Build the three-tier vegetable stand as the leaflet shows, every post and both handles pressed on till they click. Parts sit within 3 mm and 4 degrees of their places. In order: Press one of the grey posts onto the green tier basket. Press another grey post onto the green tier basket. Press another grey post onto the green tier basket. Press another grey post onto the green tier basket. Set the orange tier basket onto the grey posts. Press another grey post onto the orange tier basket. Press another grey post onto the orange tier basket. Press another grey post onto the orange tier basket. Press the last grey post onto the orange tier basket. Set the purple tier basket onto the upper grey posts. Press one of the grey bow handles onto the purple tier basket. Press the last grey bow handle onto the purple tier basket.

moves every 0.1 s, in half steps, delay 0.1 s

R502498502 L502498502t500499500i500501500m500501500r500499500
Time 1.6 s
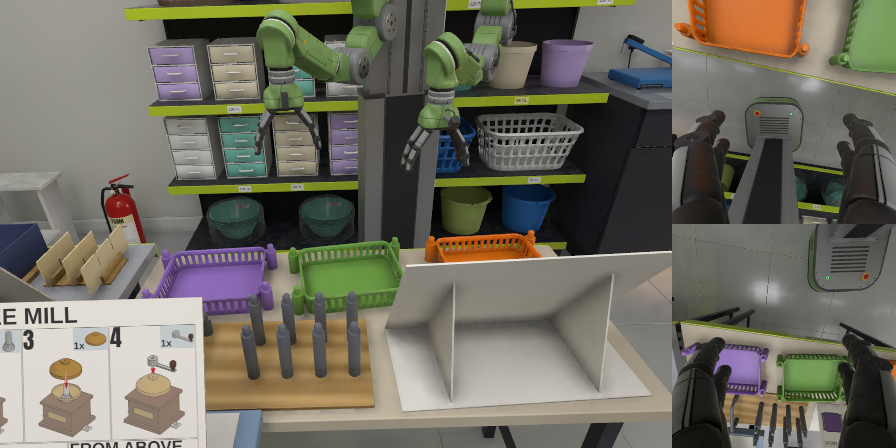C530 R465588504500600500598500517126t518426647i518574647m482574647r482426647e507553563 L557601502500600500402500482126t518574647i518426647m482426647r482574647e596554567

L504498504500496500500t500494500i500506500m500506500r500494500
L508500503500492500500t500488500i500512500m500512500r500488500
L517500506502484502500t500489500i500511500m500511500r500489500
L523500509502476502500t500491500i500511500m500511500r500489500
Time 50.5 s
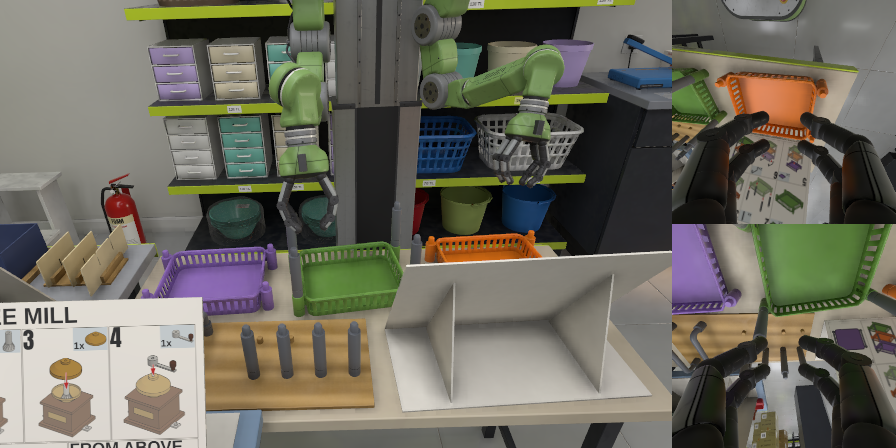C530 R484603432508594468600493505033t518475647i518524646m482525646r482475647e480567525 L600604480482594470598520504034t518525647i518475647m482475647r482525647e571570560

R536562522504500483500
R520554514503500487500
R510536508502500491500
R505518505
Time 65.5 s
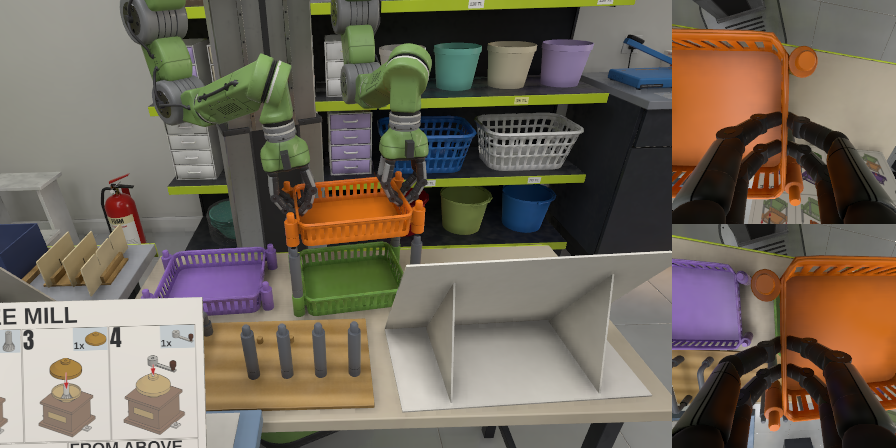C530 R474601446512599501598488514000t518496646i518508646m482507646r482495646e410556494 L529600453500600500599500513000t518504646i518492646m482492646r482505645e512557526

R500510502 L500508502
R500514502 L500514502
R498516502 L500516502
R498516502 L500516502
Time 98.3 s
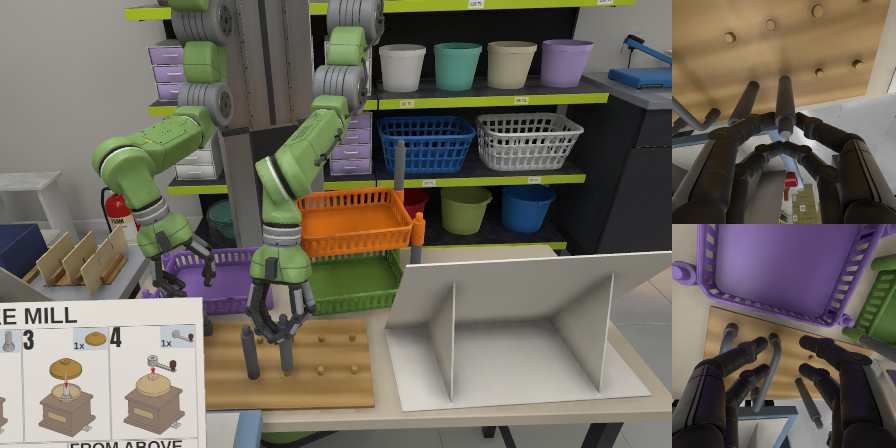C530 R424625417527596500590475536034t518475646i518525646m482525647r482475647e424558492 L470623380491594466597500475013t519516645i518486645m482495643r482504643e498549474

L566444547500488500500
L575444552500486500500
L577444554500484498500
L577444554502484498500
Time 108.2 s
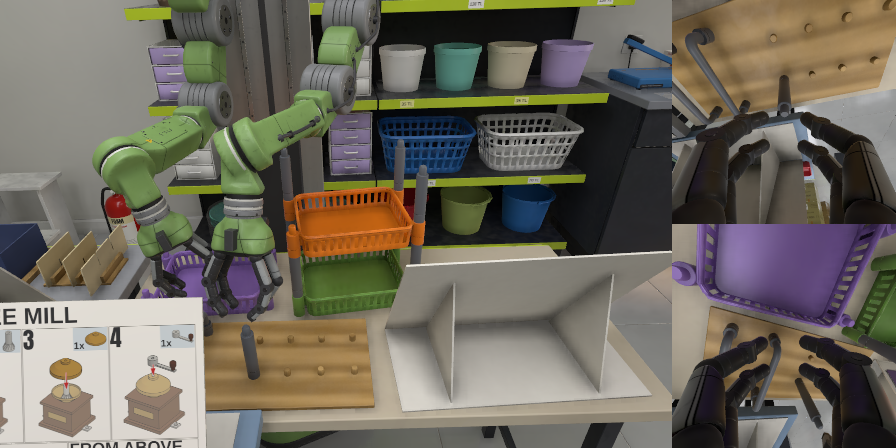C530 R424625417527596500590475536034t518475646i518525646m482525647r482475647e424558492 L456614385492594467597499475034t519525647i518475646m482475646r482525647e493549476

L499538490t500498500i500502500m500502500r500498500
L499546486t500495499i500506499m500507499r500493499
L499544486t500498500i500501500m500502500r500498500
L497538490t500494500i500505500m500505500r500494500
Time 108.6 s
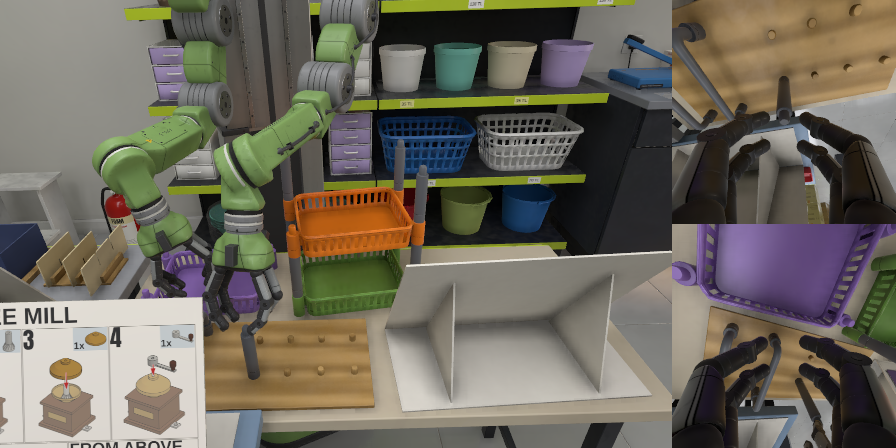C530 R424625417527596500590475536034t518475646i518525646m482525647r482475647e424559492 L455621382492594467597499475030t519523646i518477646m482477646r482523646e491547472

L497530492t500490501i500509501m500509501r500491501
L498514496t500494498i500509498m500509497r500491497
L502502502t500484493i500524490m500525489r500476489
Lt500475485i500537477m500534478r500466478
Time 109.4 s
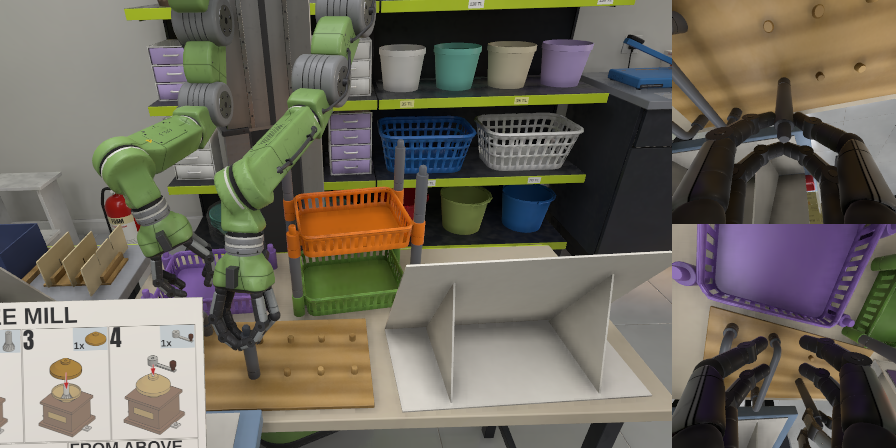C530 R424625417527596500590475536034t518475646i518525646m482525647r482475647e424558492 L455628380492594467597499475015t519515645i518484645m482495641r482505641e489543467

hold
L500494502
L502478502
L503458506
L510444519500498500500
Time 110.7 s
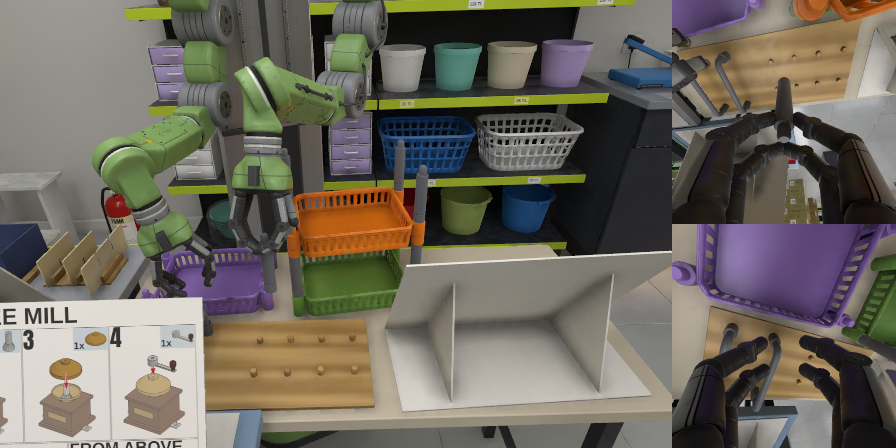C530 R424625417527596500590475536034t518475646i518525646m482525647r482475647e424559492 L464593401494594465599500483015t519515645i518484645m482495642r482505642e499555489

L528424559502494500500
L526426559502494500500
L525434555502494498500
L518460540502496498500
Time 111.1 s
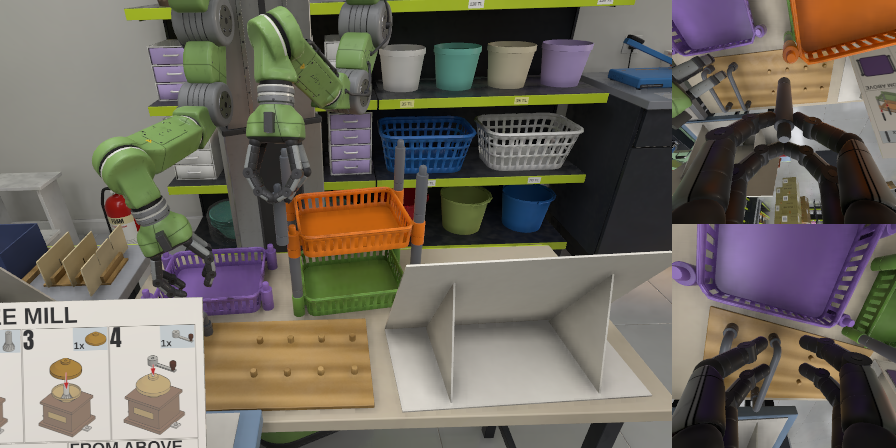C530 R424625417527596500590475536034t518475646i518525646m482525647r482475647e424559492 L470577414495594465599500488015t519515645i518484645m482495642r482505642e502555496

L512484525502496498500
L505496513
hold
hold
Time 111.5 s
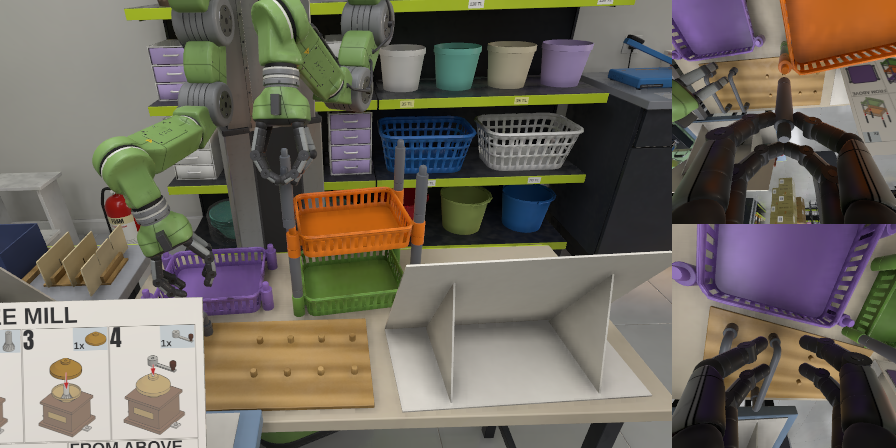C530 R424625417527596500590475536034t518475646i518525646m482525647r482475647e424559492 L472573418497594466599500490015t519515645i518484645m482495642r482505642e503554499

hold
L505500515
L506502525
L506504525
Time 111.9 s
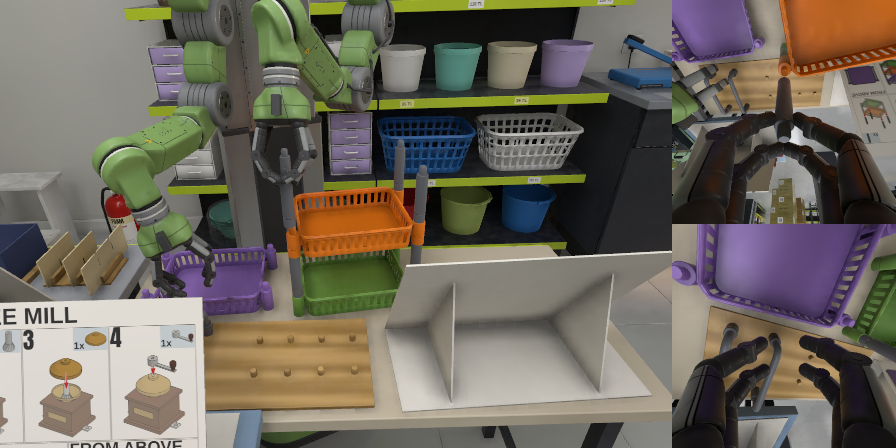C530 R424625417527596500590475536034t518475646i518525646m482525647r482475647e424559492 L473574420497594466599499490015t519515645i518484645m482495642r482505642e503554500

L504502517
L503502510
L500504504
L500510502
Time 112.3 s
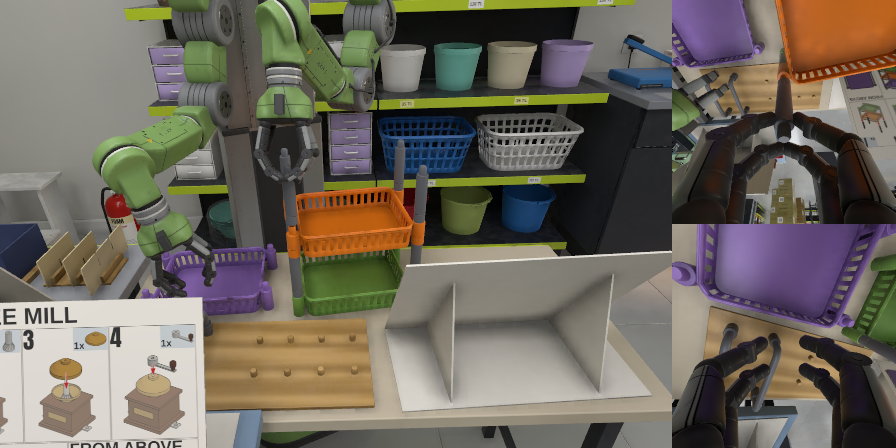C530 R424625417527596500590475536034t518475646i518525646m482525647r482475647e424559492 L473574423497594466599499490015t519515645i518484645m482495642r482505642e504555503

L500514502
L502516502
L502516502
L502508502
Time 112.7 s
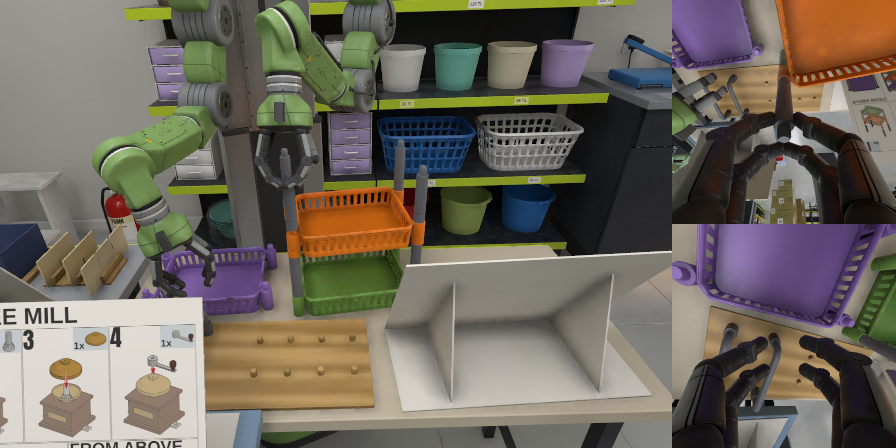C530 R424625417527596500590475536034t518475646i518525646m482525647r482475647e424559492 L473578422497594466599499490015t519515645i518484645m482495642r482505642e505556504

hold
hold
L500506502
L500512502
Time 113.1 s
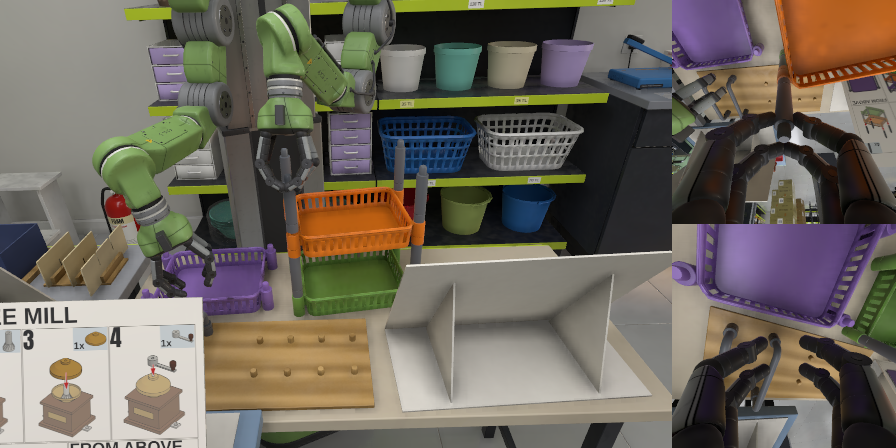C530 R424625417527596500590475536034t518475646i518525646m482525647r482475647e424559492 L473579422497594466599499490015t519515645i518484645m482495642r482505642e505557504

L502514502
L502516504
L502520502
L502526502
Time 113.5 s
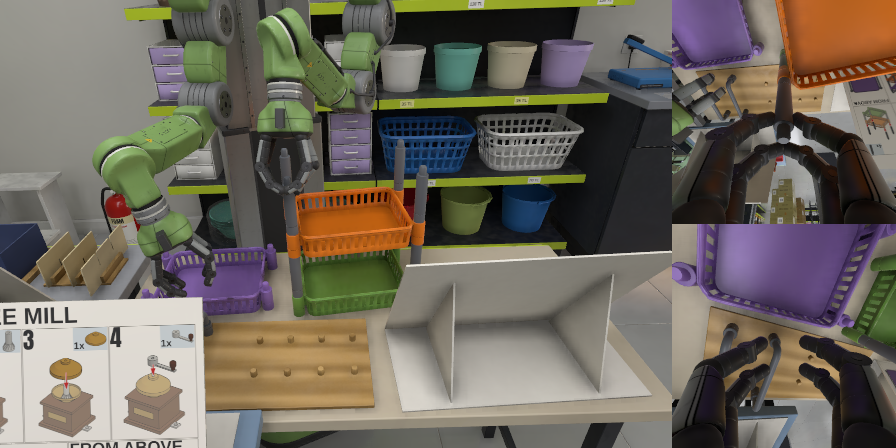C530 R424625417527596500590475536034t518475646i518525646m482525647r482475647e424558492 L473580422497594465599500490015t519515645i518484645m482495642r482505642e505557505

L502528502
L502530502
L502530500
hold
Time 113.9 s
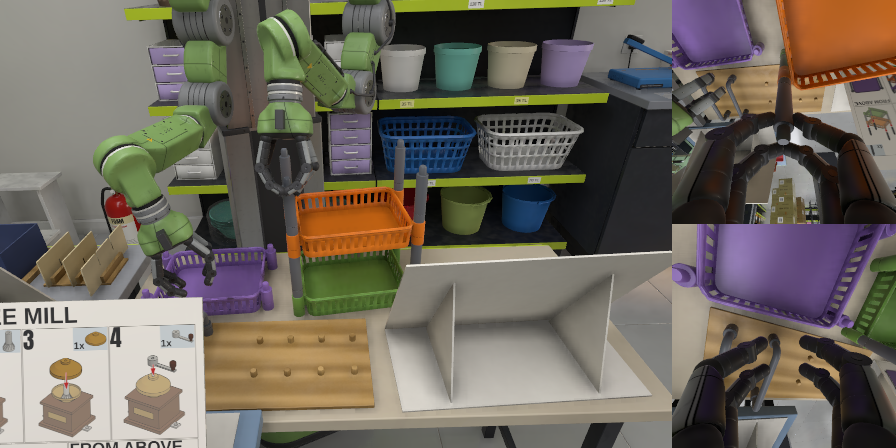C530 R424625417527596500590475536034t518475646i518525646m482525647r482475647e424558492 L473580422497594465599500490014t518514645i518484645m482495642r482505642e505557505

hold
L504514502
L504498504
L502492502
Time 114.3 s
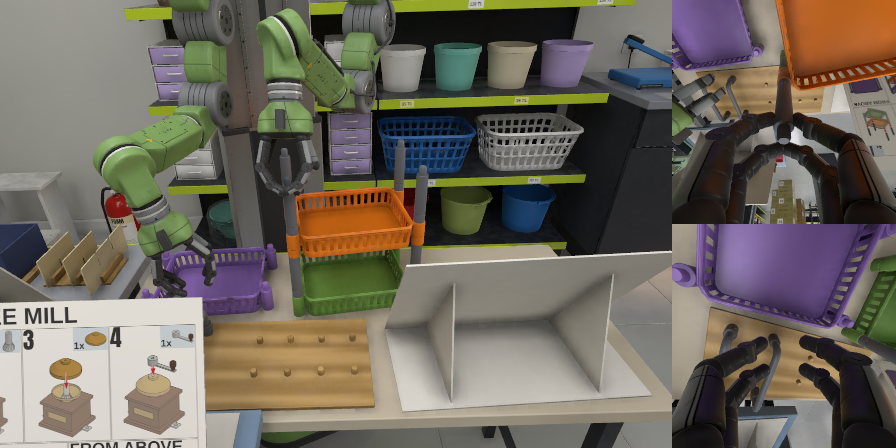C530 R424625417527596500590475536034t518475646i518525646m482525647r482475647e424559492 L473580423497594466599500490014t519515645i518484645m482495642r482505642e505557504

L502490500
L502490502
hold
hold
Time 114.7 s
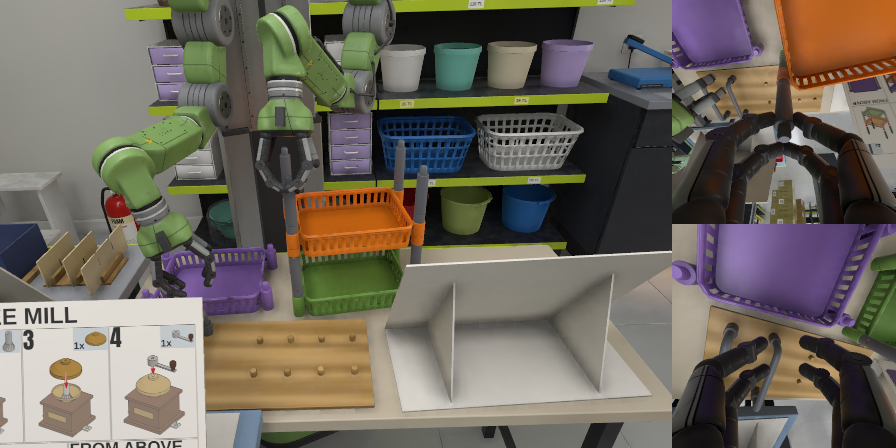C530 R424625417527596500590475536034t518475646i518525646m482525647r482475647e424559492 L473579422497594466599500490015t519515645i518484645m482495642r482505642e505557504

hold
Lt500473486i500539477m500527482r500472482
L500504502t500486495i500520492m500514493r500486493
L500508502t500500499i500501500m500501500r500499500
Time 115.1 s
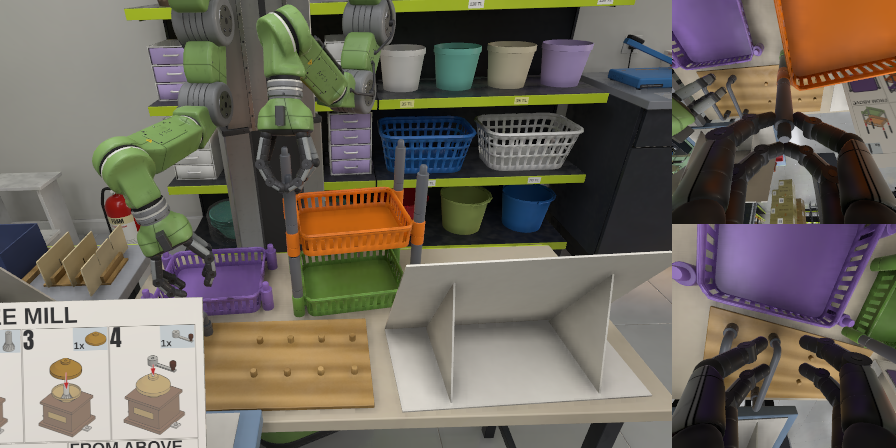C530 R424625417527596500590475536034t518475646i518525646m482525647r482475647e424559492 L473579422497594466599500490015t519515645i518484645m482495642r482505642e505557504

Lt500501500i500499500m500499500r500501500
L502502504t500501499i500499499m500499499r500501499
Lt500501499i500499499m500499499r500501499
Lt500503500i500498500m500498500r500502500
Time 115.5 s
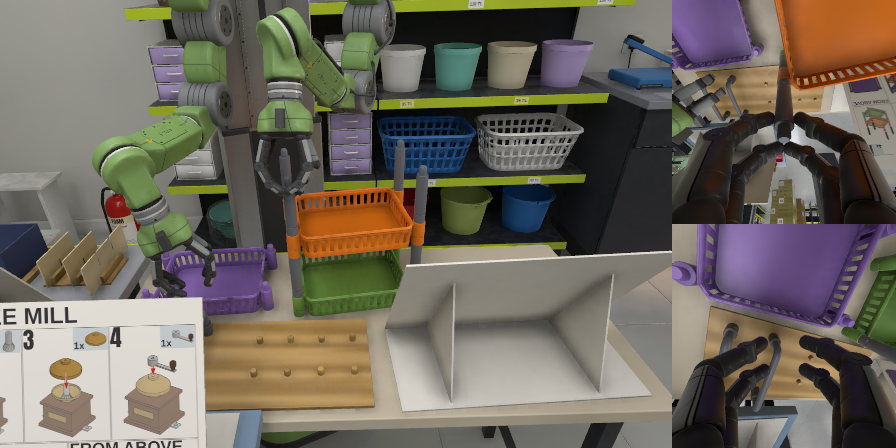C530 R424625417527596500590475536034t518475646i518525646m482525647r482475647e424559492 L473580422497594466599499490020t519518645i518482645m482493642r482507642e505557505

L502498502t500507501i500493501m500488503r500512503
R502496500 L502494504i500493501m500486503r500514503
R509480493 L501476512500498500500i500496501m500487503r500513503
R516458483 L500456518500496500500m500492502r500508502
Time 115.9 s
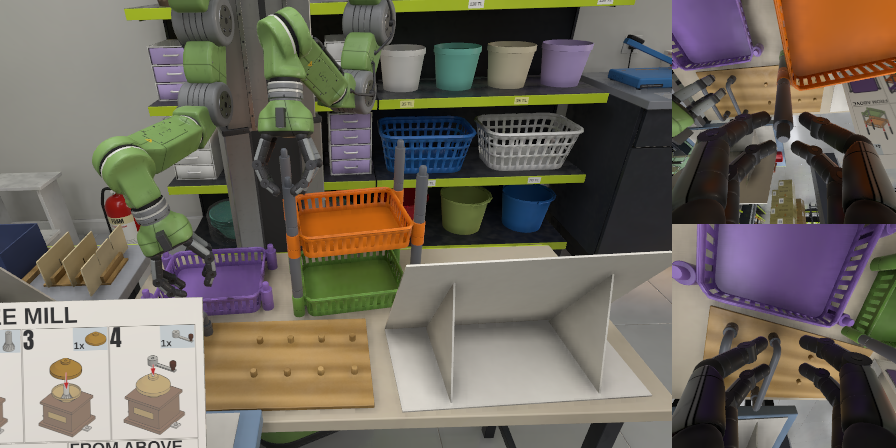C530 R425624416527596500590475536034t518475646i518525646m482525647r482475647e424559492 L473579423497594466600499490032t519524646i518476646m482482645r482518645e505557505

R527434475 L502442518502496500500
R533418467 L506438523502492498500m500497501
R536410461 L528450541504484496500r500501500
R538406460 L554470564507478495500
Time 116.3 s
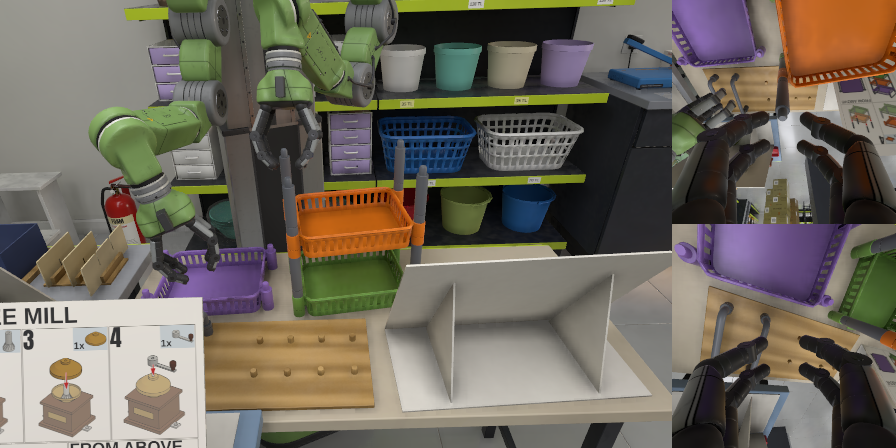C530 R431609410526597500590476536034t518475646i518525646m482525647r482475647e423557487 L474567427499594467600499496033t519525646i518475647m482476646r482524646e504553504

R540406462 L569486575509476495500r500501500
R540406462 L572496580509476495500
R536412463 L574502580508476497500
R531420467 L572510580508478497500
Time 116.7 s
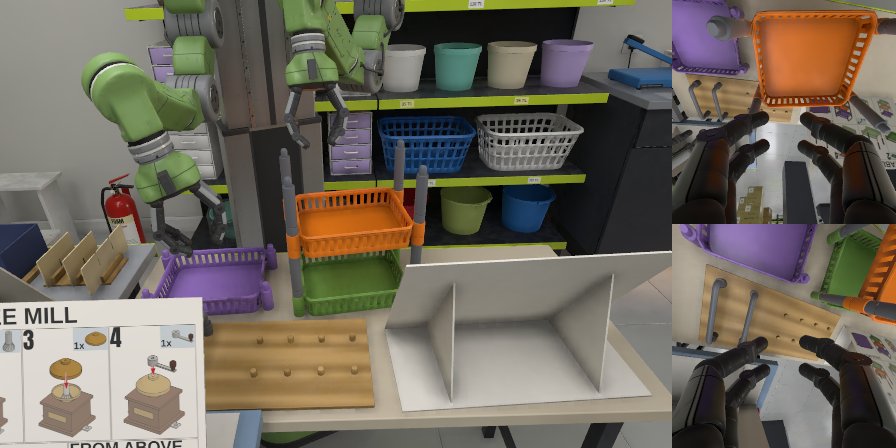C530 R439589401526596500590476536034t518475646i518525646m482525647r482475647e422552476 L489564444508596472599496513033t519525646i518475647m482475647r482525646e511548516

R525442476e505458468 L565532573509478495500
R514464485e504464484 L560554564509478495500
R505482494 L552566558510478497500
L545566551510478497500
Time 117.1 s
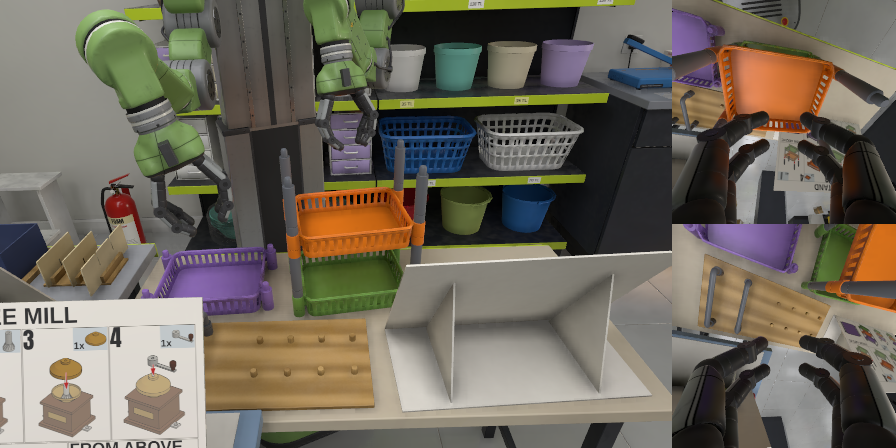C530 R444578396526596500590475536034t518475646i518525646m482525647r482475647e423544468 L503572458513597479596493528033t519525646i518475647m482475647r482525646e518549532

R500498500 L532550537506482497500
L520534522504490498500
L509518511502496498500
hold
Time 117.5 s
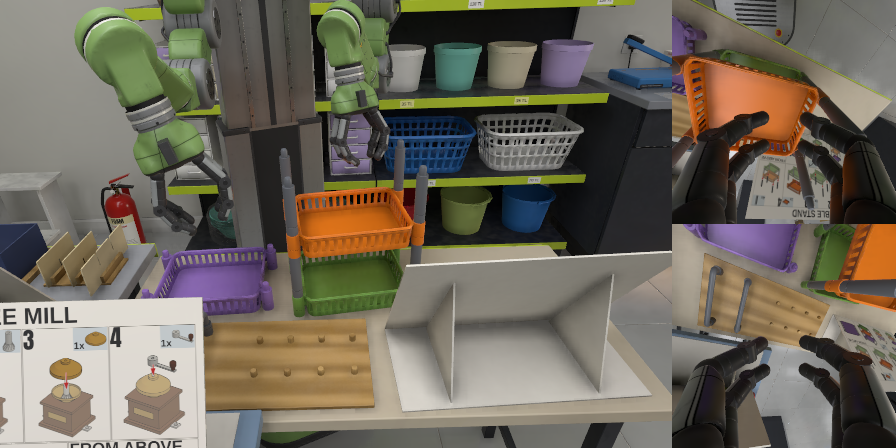C530 R444577396527596500590475536034t518475646i518525646m482525647r482475647e423543468 L510582465516598485592491538033t519525646i518475647m482475647r482525646e520554541

hold
hold
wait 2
R502500504 L502500504
Le504454519
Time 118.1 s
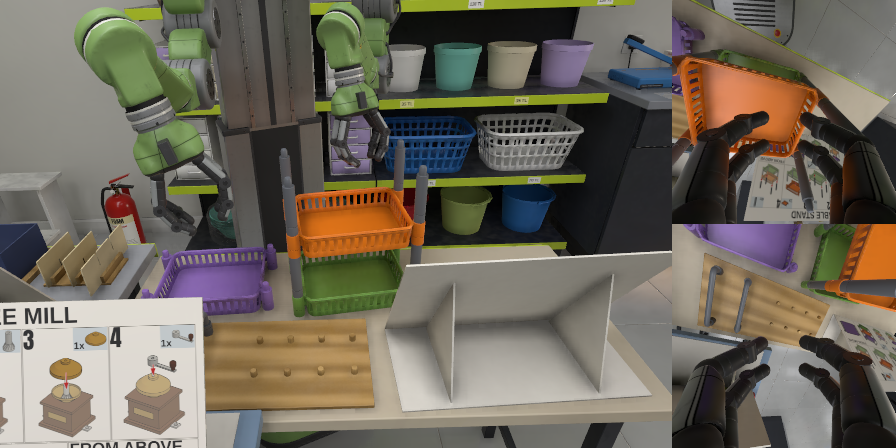C530 R444577396527596500590475536034t518475646i518525646m482525647r482475647e423543468 L510582465517598485592490538033t519525646i518475647m482475647r482525646e520554541

L500500502
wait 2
B499500499
B492500492
B480500478
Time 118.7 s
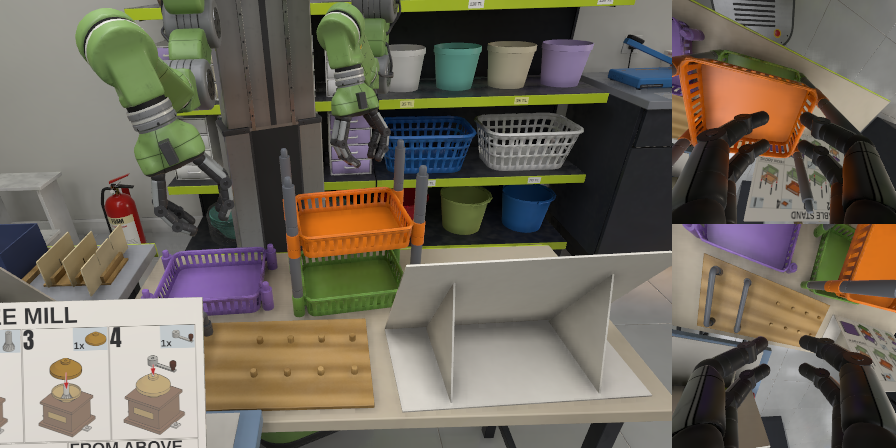C530 R444578396527596500590475536034t518475646i518525646m482525647r482475647e423543468 L510583465516598485592490538033t519525646i518475647m482475647r482525646e520554541

B466500463
B455500451
B447501444
B444501440
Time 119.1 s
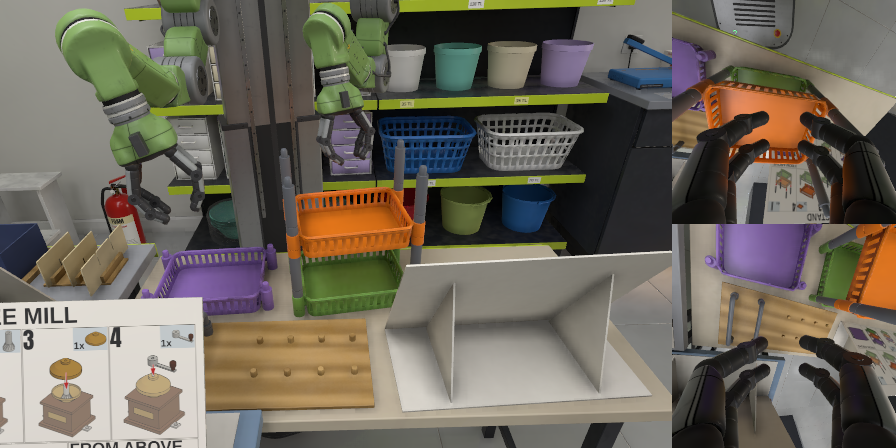C530 R427578410526596498593475527034t518475646i518525646m482525647r482475647e413543485 L499583472515598484595490529033t519525646i518475647m482475647r482525646e517554548

B446501441
B452501448
B461501458
B474500471
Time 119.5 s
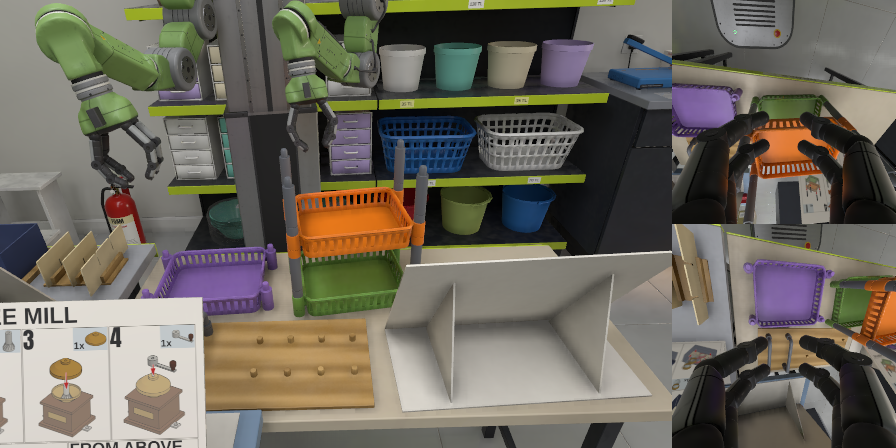C530 R399577442526596493596475510034t518475646i518525646m482525647r482475647e400543516 L482582491512597481599490512033t519525646i518475647m482475647r482525646e513554559

B488500486
hold
hold
hold
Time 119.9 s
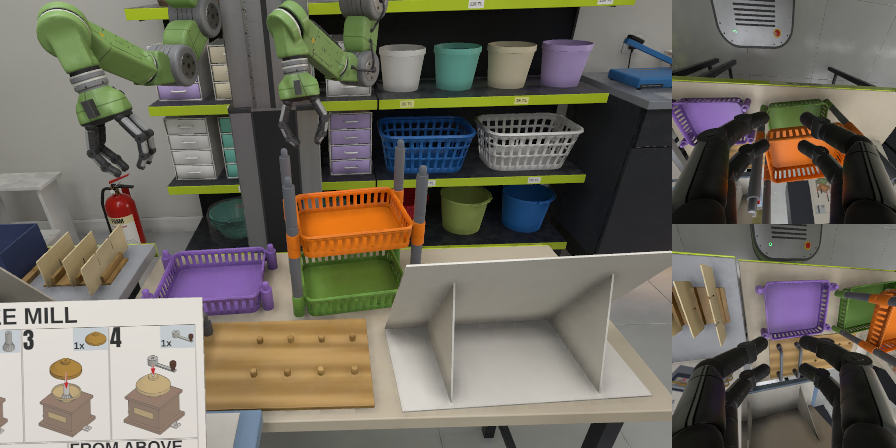C530 R393577451525596491597475505034t518475646i518525646m482525647r482475647e397543525 L478582496511597480599490506033t519525646i518475647m482475647r482525646e512555563

hold
hold
hold
hold
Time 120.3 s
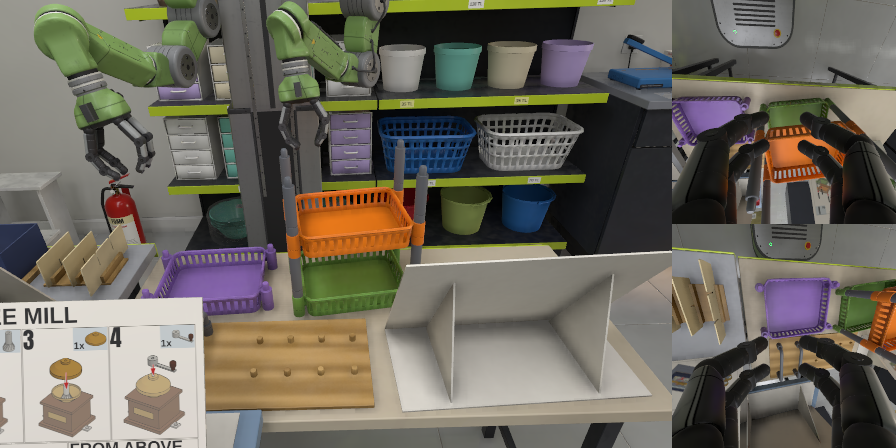C530 R393578450525596492597475505034t518475646i518525646m482525647r482475647e397543525 L478583494511598481599490506033t519525646i518475647m482475647r482525646e513554563

hold
hold
R500502498 L500502500
R500508502e500508500 L500508502e500508500
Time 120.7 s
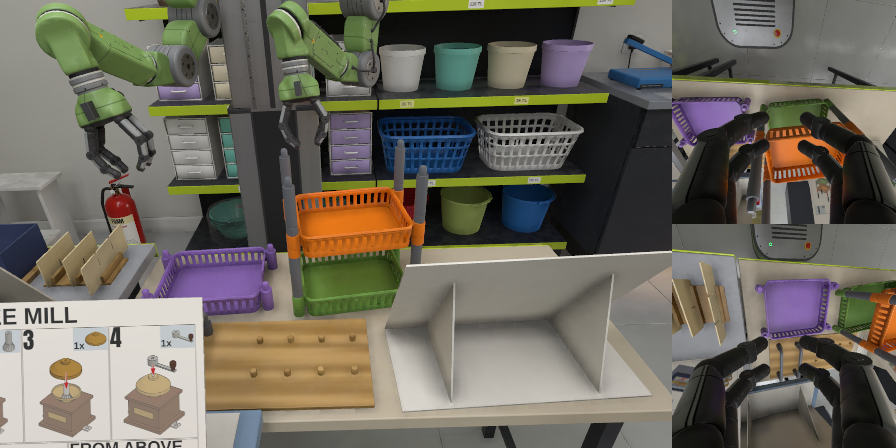C530 R393578450525596492597475505034t518475646i518525646m482525647r482475647e397543525 L478583495511598481599490506033t519525646i518475647m482475647r482525646e512554563

R501518504e500520500 L500518502e500520500
R501528504e500532500 L500530502e500532500
R500538502e500540500 L500540502e500540500
R500550500e500546500 L500550502e500548502
